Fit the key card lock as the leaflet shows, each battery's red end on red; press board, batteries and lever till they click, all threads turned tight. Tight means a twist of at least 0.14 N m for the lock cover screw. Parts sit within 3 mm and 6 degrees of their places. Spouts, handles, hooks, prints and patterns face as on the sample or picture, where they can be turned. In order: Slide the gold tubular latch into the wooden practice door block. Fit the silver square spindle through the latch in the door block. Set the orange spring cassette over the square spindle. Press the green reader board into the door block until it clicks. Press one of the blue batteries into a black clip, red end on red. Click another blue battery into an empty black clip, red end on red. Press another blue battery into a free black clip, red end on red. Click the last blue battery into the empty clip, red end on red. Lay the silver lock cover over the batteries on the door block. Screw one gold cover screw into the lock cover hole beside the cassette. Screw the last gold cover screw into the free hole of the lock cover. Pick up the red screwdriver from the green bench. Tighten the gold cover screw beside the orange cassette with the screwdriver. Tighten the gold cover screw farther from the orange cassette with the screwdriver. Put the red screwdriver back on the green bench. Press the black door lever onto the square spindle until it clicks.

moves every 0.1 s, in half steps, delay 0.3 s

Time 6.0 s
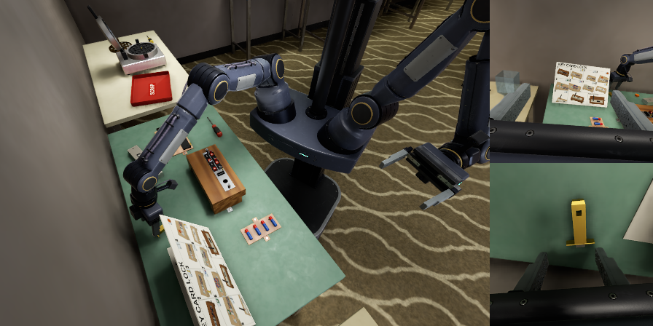C550 R418685339485598486570500429064e472592401 L585613328410507458457494590110e623540386

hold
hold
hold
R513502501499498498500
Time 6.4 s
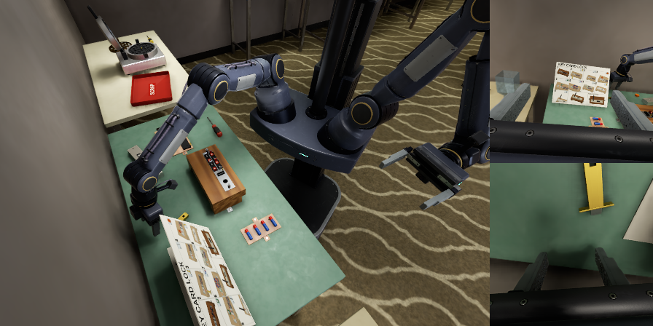C550 R418685339485598485570500429064e472592401 L585613328410507458457494590110e623540386

R525508500499494498500
R535514499498492499500
R537516500498490499500
R540516502497490497500
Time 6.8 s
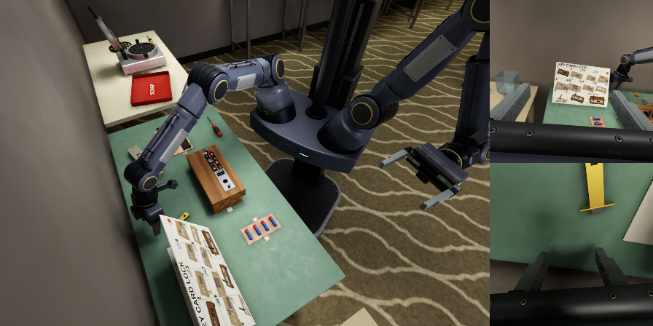C550 R419686339486598485571500429064e472591401 L585613328410507458457494590110e623540386

R540516504497490497500
R537516509497492497500
R537516513499494498500
R531516517
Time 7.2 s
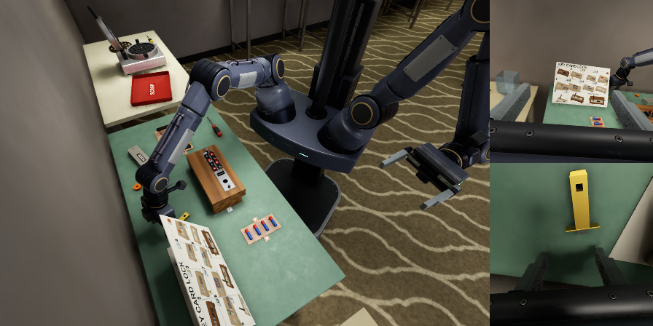C550 R427689339488598483575497434064e474589401 L585613328410507458457494590110e623540386

R523512517
R512506513
hold
hold
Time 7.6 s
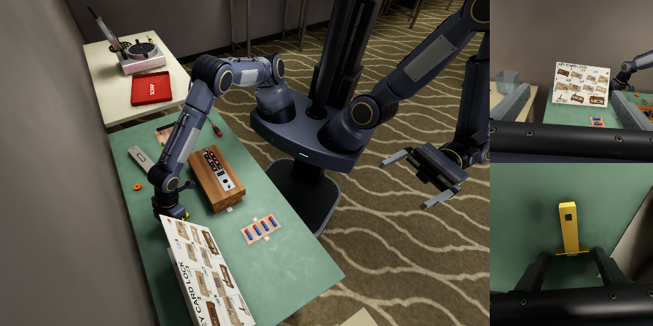C550 R434693341490598482578496437064e475586401 L585613328410507458457494590110e623540386

hold
R501498502500500500460
R501498502500500500460
R501498502498500501460
R500498500498500501460
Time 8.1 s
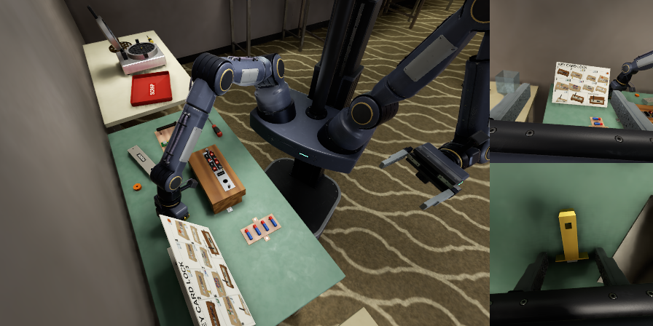C550 R435694342490598482577496437064e476585401 L585613328410507458457494590110e623540386

R501498502500500500460
R501500502500500500490
R495492505500498500490
R487482512500496500490
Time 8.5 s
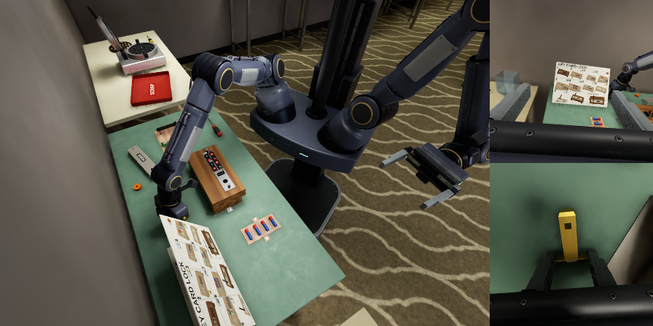C550 R435693342490598481577496437043e476585401 L585613328410507458457494590110e623540386

R478464525500482500500
R475444540500460500500
R485428552500436500500
R506418561500416500500e466436581
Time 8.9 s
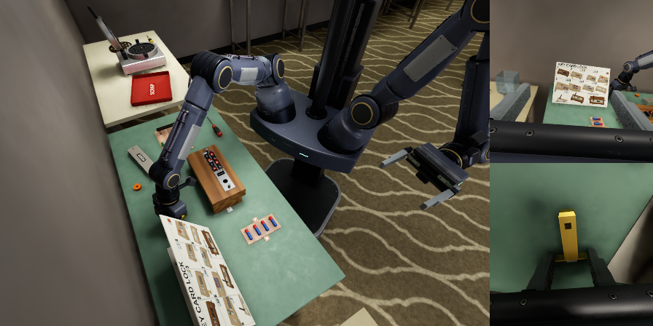C550 R433691343490598481579496439043e475584402 L585613328410507458457494590110e623540386

R533424564500402500500
R553438560501398502500
R566450553501396502500
R572458547501396502500
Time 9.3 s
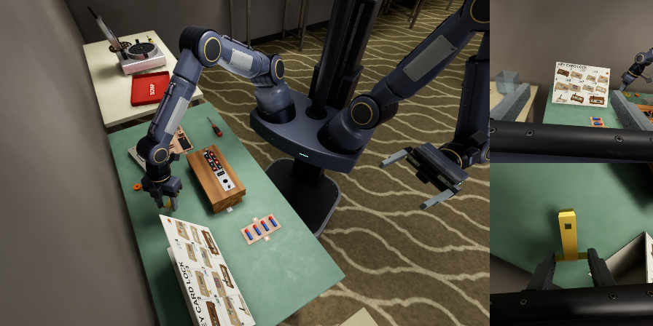C550 R431679352498598479597497475043e468573416 L585613328410507458457494590110e623540386

R576466544500396500500
R578470544500394500500
R582476543500394500500
R585480542501396502500
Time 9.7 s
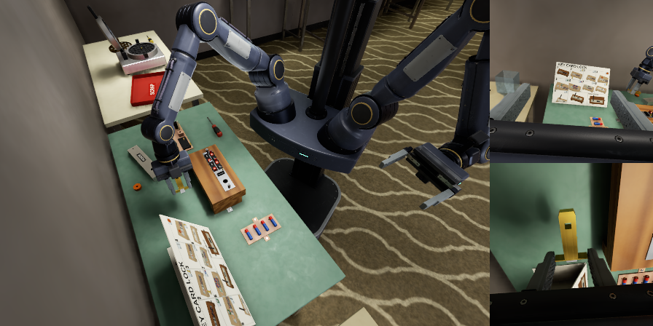C550 R446667364512598483584499554043e465563430 L585613328410507458457494590110e622540386

R591484540498396501500
R596486541498396501500
R596494541500404500500
R592502536500418500500
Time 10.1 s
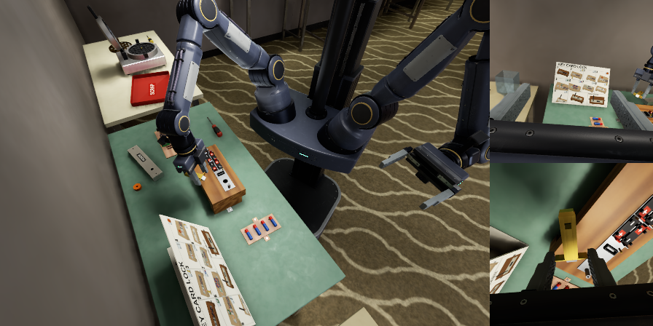C550 R460663372520598494534499594043e465559437 L585613328410507458457494590110e622540386

R571512527499442498500
R546520517499464498500
R519518509500484500500
R507508504500494500500
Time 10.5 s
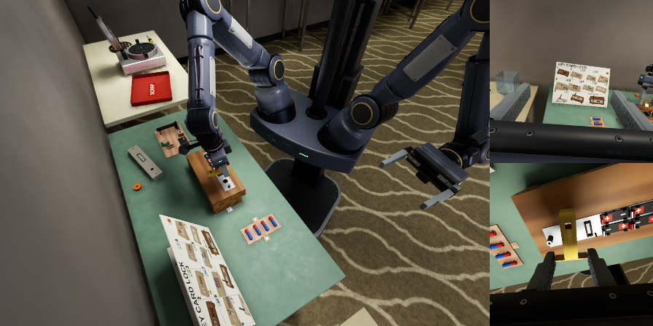C550 R482662380519598508462500593043e468557438 L585613328410507458457494590110e622540386

hold
hold
hold
R510500508
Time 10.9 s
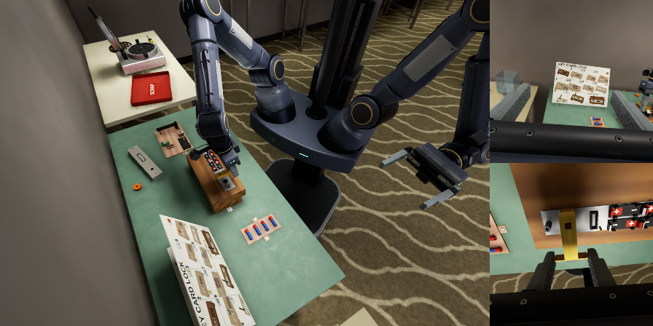C550 R486665382518598510451500587043e468558436 L585613328410507458457494590110e622540386

R525498516
R544496526e520480505
R554494531
R561496536
R561504536
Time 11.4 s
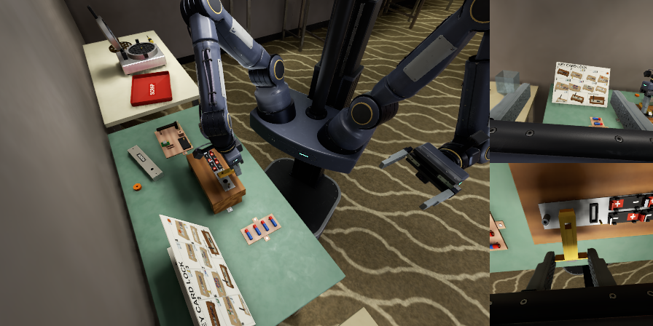C550 R488665383518598510452500588043e468557436 L585613328410507458457494590110e622540386

R554524531500498500500
R540544525
R524560514
R511564510
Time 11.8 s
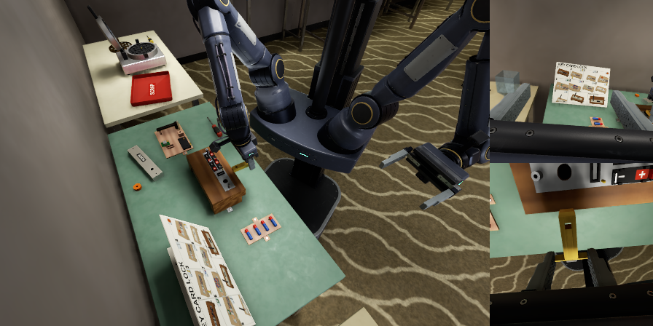C550 R501666390518598510452500588043e473553437 L586613328410507458457494590110e623540386

R503552503
R501536504
R501520502
hold
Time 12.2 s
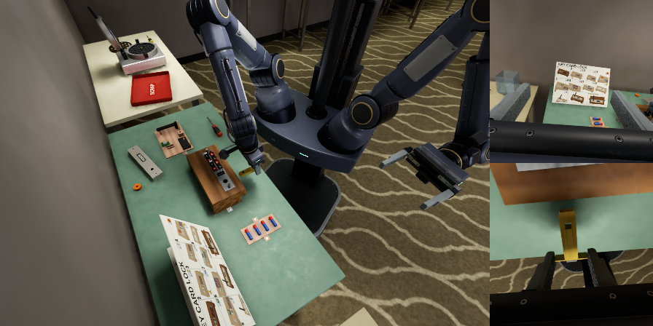C550 R506678393518598511451500587043e473557429 L585613328410507458457494590110e623540386

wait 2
R498498501
R496498499
R493498498
R491498496
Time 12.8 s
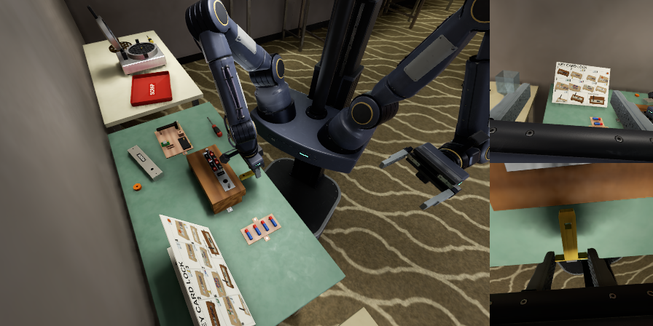C550 R506682393518598510451500587043e473560425 L585613328410507458457494590110e623540386

R491498496
R491498496
R489498497
R489498497
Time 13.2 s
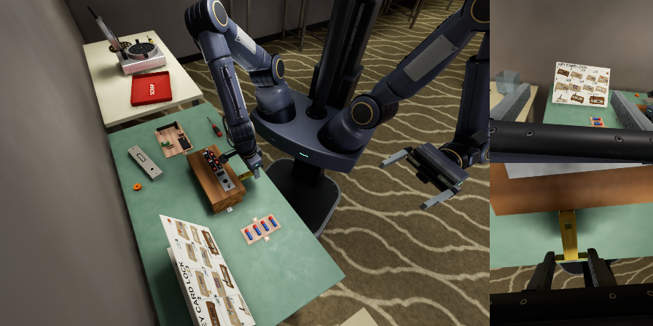C550 R505682392518598510451500587043e472560425 L585613328410507458457494590110e623540386

R489498497
R490498494
R490498494
R490498494
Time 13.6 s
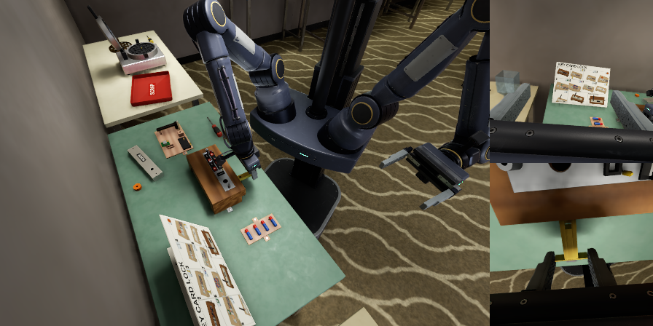C550 R502681391518598510451500587043e471561426 L585613328410507458457494590110e623540386

R488498495
R488498495
R488500495
R490498494
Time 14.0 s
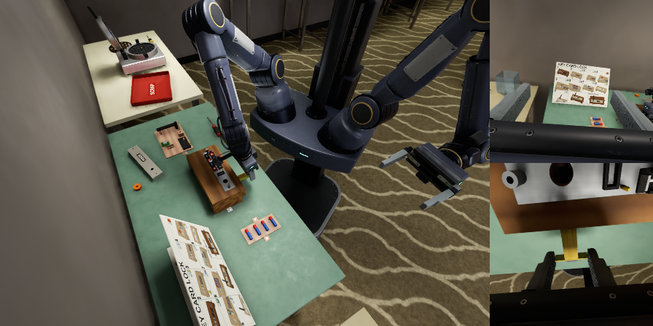C550 R500681390518598511451499587043e470561426 L585613328410507458457494590110e623540386

R491498496
R491498496
R488498495
R488498495
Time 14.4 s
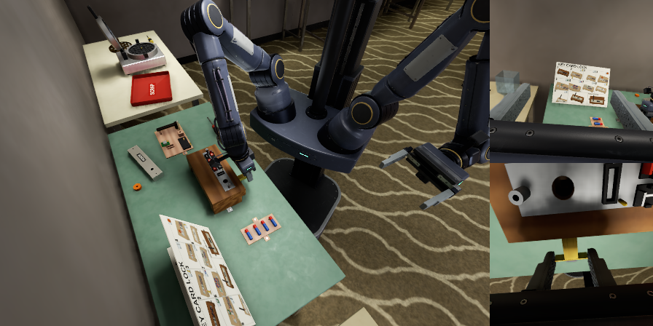C550 R498681389518598511451500587043e469562426 L585613328410507458457494590110e623540386

R490498494
R491498496499500502500
R490500494
R491498496
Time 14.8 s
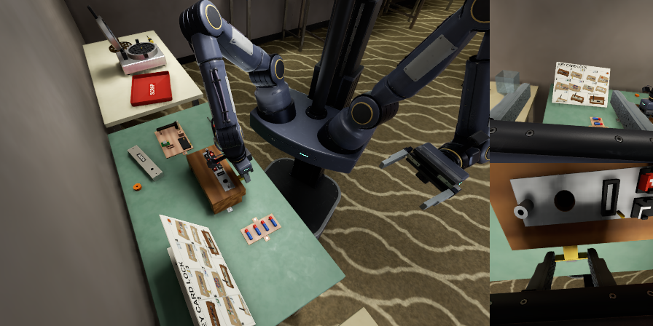C550 R496681387518598511451500587043e468563427 L585613328410507458457494590110e623540386

hold
hold
hold
R500500500500500500511
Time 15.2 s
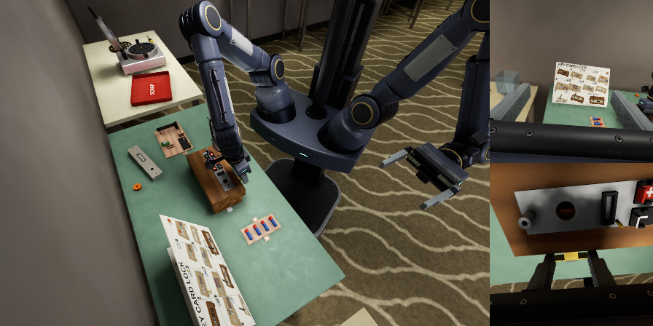C550 R494681386517598511451499587043e468563427 L585613328410507458457494590110e623540386

hold
hold
hold
hold
hold
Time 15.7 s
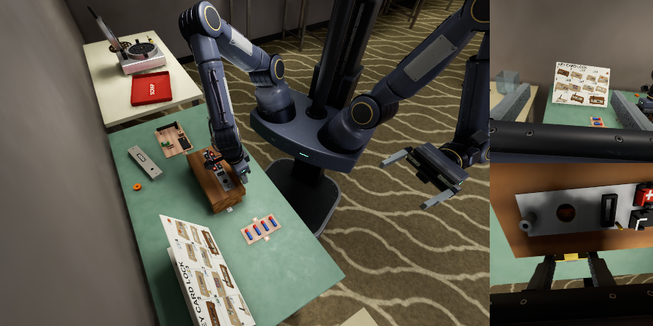C550 R493681386517598511451499587043e468563427 L585613328410507458457494590110e623540386

R503498505497500503500
R508498506491500513500
R511500510487500522500
R515500509484500527500
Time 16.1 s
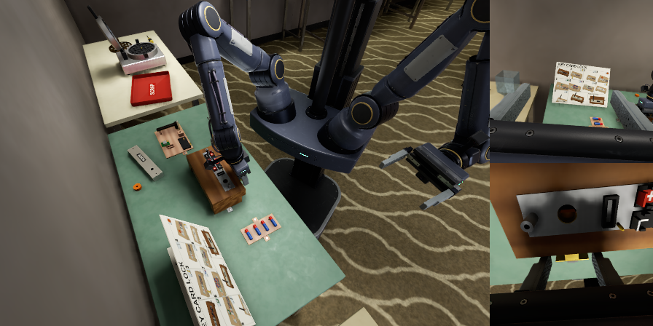C550 R493682386517598510451499587054e468563426 L585613328410507458457494590110e623540386

R513500509483500529500
R510498508483500529500
R507498504486500524500
R503498503
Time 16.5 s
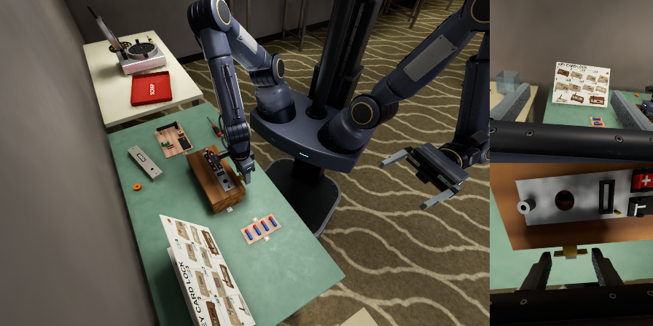C550 R495682387504600503451500587054e477557425 L585613328410507458457494590110e623540386

R501498502497500505500
hold
hold
R501500502500500500466
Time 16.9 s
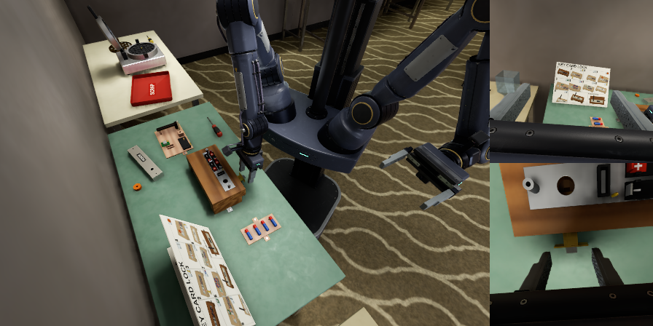C550 R497682388488599493451500587054e493552421 L586613328410507458457494590110e623540386

hold
hold
R499498502
hold
hold
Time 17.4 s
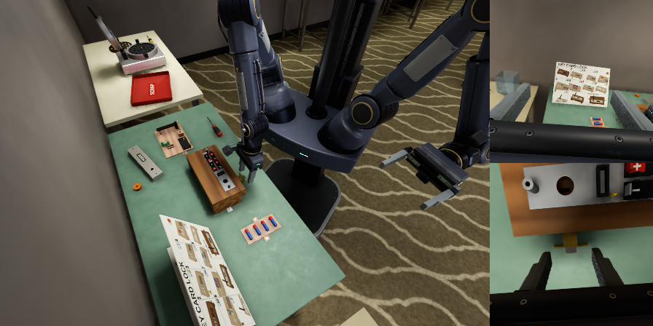C550 R497682388488599493451500587054e494551420 L585613328410507458457494590110e623540386

hold
hold
R498498501
R496498499
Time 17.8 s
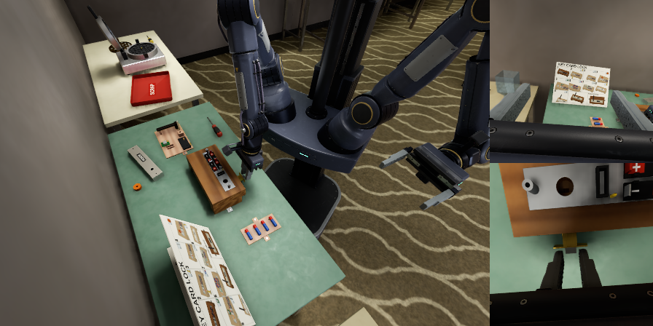C550 R497682388488599493451500587020e494551421 L585613328410507458457494590110e623540386

R491500496
R489500497
R489500497
R489498497
R488498495
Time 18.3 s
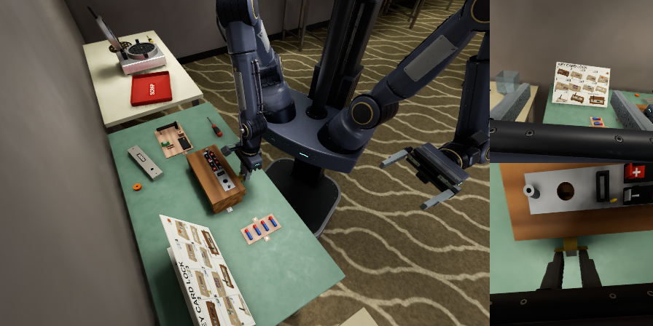C550 R496682387488599493451500587020e493552421 L586613328410507458457494590110e623540386

R488498495
R491498496
R491500496
R489500497
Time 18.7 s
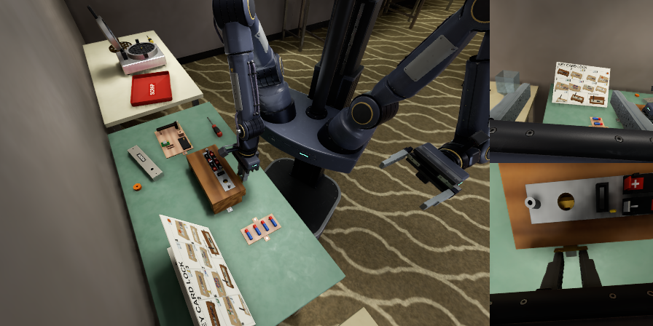C550 R493682386488599493451500587020e491552421 L585613328410507458457494590110e623540386

R488500495
R491498496
R499498502
hold
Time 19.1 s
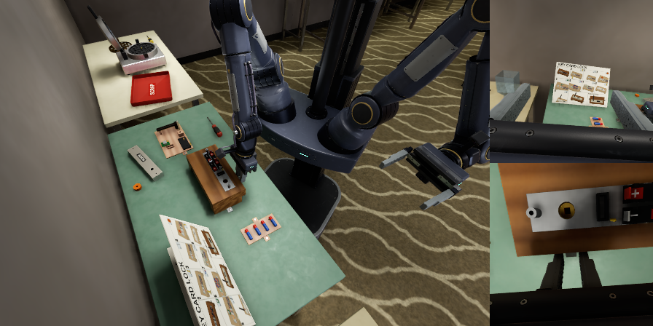C550 R492682385488599494451500587020e489553421 L586613328410507458457494590110e623540386

R501500502
hold
hold
hold
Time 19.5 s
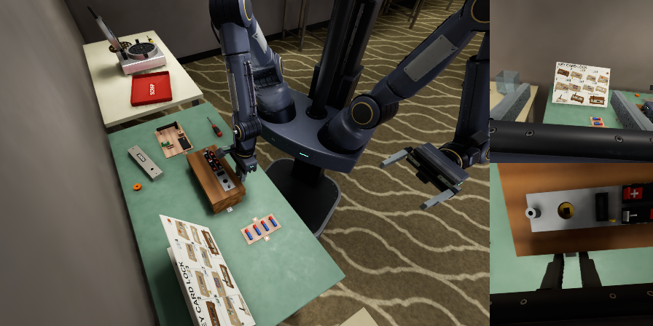C550 R492682385488599493451500587020e489553421 L585613328410507458457494590110e623540386

R512488507500502500506
R523480517500504500500
R530470534499520502500
R522468550499542502500
R499468568499566504500
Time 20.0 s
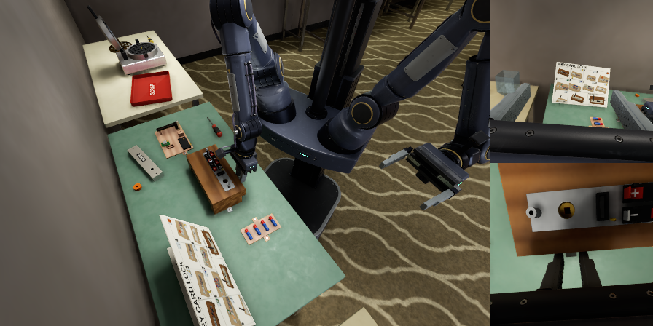C550 R492681385488599493452500587020e490552422 L585613328410507458457494590110e623540386

R472472582499584504500
R454478585500596506500
R447484580502602506500
R445490573504604507500
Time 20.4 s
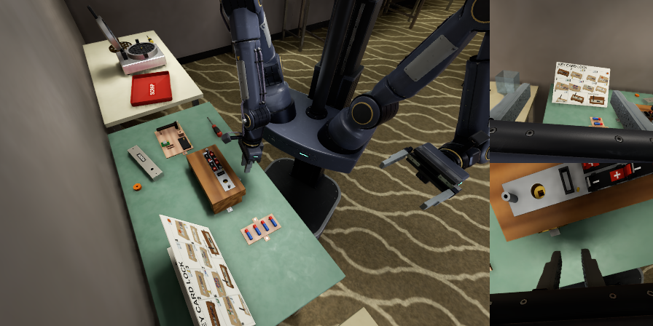C550 R497676392485599495470500595026e496546428 L586613328410507458457494590110e623540386

R445492566504604507500
R448494561506604507500
R451496558505604505500e485502506
R452496554507604502500
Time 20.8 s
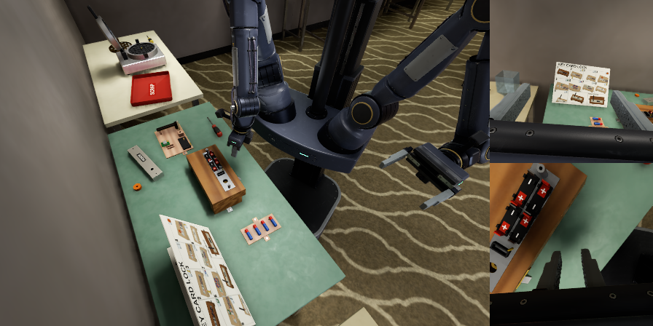C550 R486672411482598509546500589026e497542436 L585613328410507458457494590110e623540386

R452496554507604502500
R454498552509602502500
R457498549508602500500
R456498545508602498500
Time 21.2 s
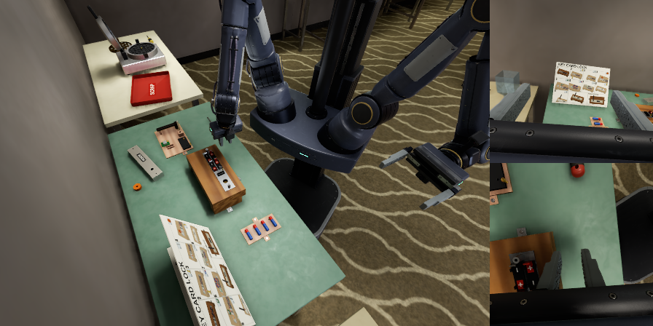C550 R477671421490597522591500542026e493543438 L585613328410507458457494590110e623540386

R454498545505606497500
R455500543505604497500
R455500541505604495500
R454498537505600495500e458518513
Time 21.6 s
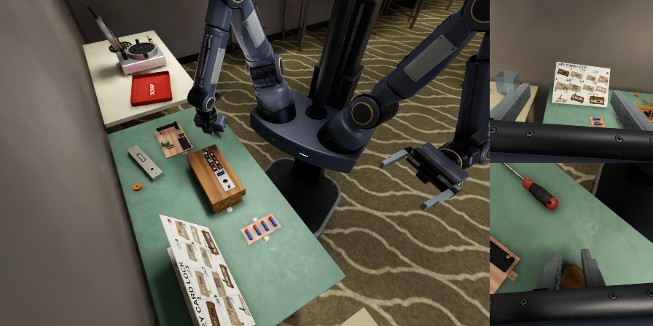C550 R468670431509595528595500469026e485545440 L585613328410507458457494590110e623540386

R448498539502604493500e458520515
R446500537500604494500e456522522
R442502538500604494500
R438500539500604494500
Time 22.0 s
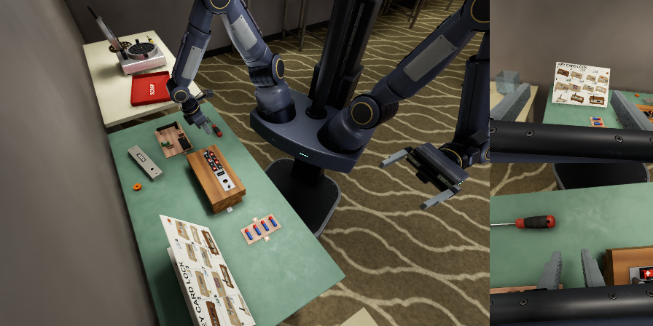C550 R457670440532594514541500409026e476548444 L585613328410507458457494590110e623540386

R434500540498602494500
R425502545495604495500
R421502546495600495500
R420502548495588497500
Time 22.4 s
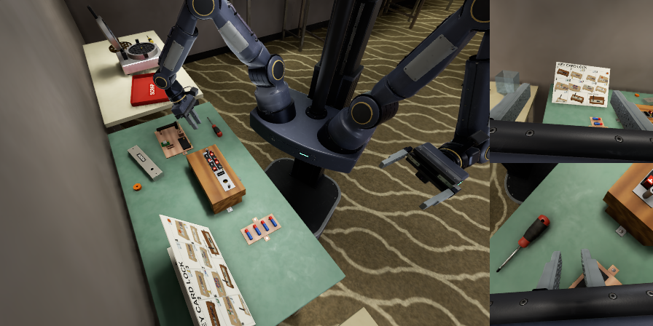C550 R446670447538592491476500403026e467553449 L585613328410507458457494590110e623540386

R425502545496574499500
R445502535496550499500
R465500524498532501500e485516506
R482500511
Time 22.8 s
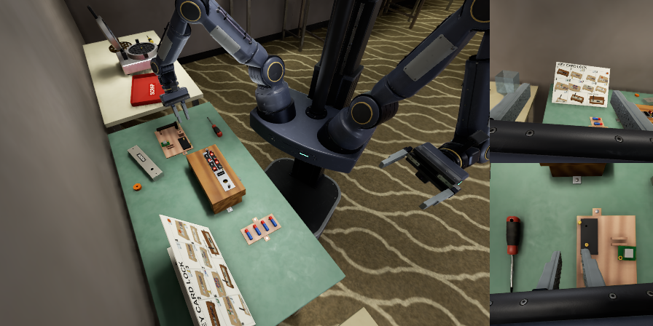C550 R428671457523590462413500450026e459558456 L585613328410507458457494590110e623540386

R497498503500504500500
hold
hold
R502500499
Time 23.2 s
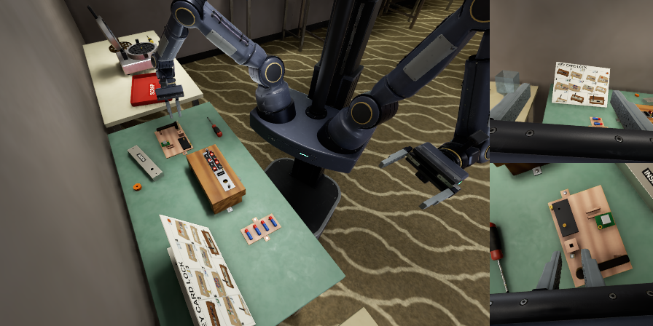C550 R420671463512589456403500475026e456562458 L585613328410507458457494590110e623540386

hold
hold
R504500499
hold
R502498499
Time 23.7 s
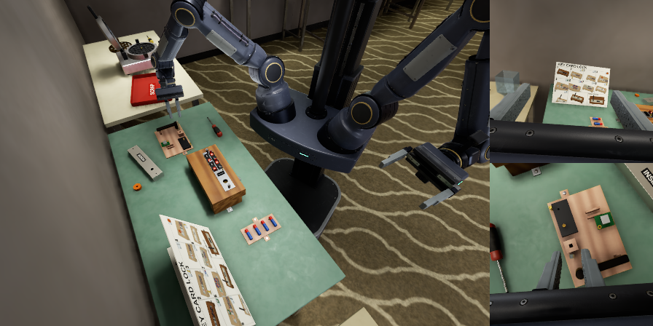C550 R420671463512589455403500475026e456562458 L585613328410507458457494590110e623540386

R500498500
hold
R501506502
R501518502501502502500
R501530502
R502536501500502500500
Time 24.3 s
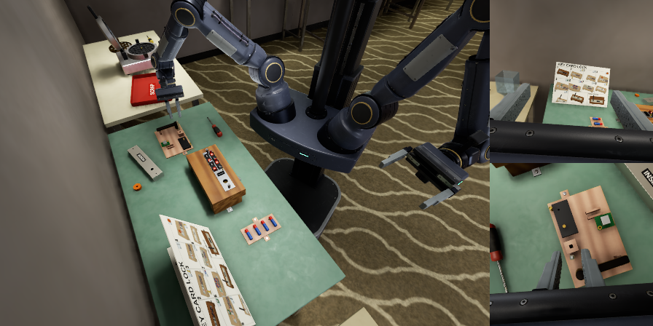C550 R420672462512589456403500475026e456562458 L585613328410507458457494590110e623540386

R502530501
R500516500
hold
hold
